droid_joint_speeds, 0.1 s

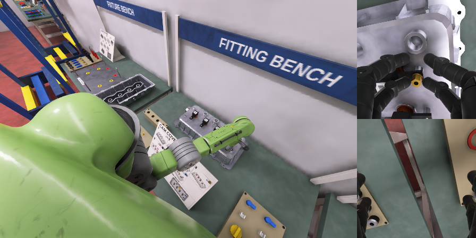R joints 78 -54 95 68 125 141 -17, 147 -495 167, 0 0 -100, 42 91 0, 126, tips 18 -74 147, 18 74 147, -18 74 147, -18 -74 147. L joints -25 -2 78 17 29 -102 37, 542 -6 100, 13 -1 -99, -93 33 -13, 17, tips 18 16 147, 18 -16 146, -18 -15 146, -18 16 146. Torso joints 839. Base. Head 38 53. Camera 91 44 804, 47 37 -80, 61 -79 0

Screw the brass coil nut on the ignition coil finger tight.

[0.00, 0.00, -0.01, 0.01, 0.01, -0.01, 0.00, 0.00, 0.000, 0.000, 0.000, 0.000, 0.000, 0.000, 0.000, 0.000, 0.000, 0.000, 0.000, 0.000, 0.03, -0.08, 0.05, 0.04, 0.04, 0.02, 0.12, 0.95, 0.000, 0.000, 0.000, 0.000, 0.000, 0.000, 0.000, 0.000, 0.000, 0.000, 0.000, 0.000, 0.002, 0.000, 0.000, 0.00, 0.00, 0.00]
